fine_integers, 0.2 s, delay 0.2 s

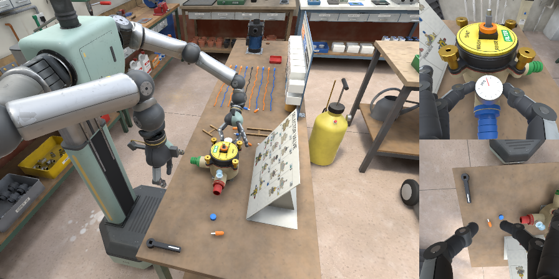R 453 -298 289, 1 0 -100, -1 100 0, 32, tips 0 -26 145, 23 98 133, 0 24 147, -23 103 129. L 584 104 114, -9 -88 -48, -100 10 0, 36, tips 0 28 145, 23 -87 141, 0 -26 146, -23 -87 141. Base. Camera 724 -735 857, -20 73 -65, 97 23 -5
45252,-29839,28874,-177,31322,33,3208,0,-2557,14477,2303,9791,13326,0,2421,14673,-2303,10278,12900,58355,10379,11391,14716,-16272,8794,3624,0,2752,14450,2303,-8738,14085,0,-2642,14609,-2303,-8729,14050,0,0,0

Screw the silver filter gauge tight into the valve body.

45234,-29930,28873,-178,31322,50,3216,0,-2540,14457,2303,10251,12860,0,2390,14665,-2303,10212,12921,58304,10270,11251,14998,-16181,8856,3785,0,2791,14360,2303,-8968,13928,0,-2743,14610,-2303,-8944,14002,3,20,0
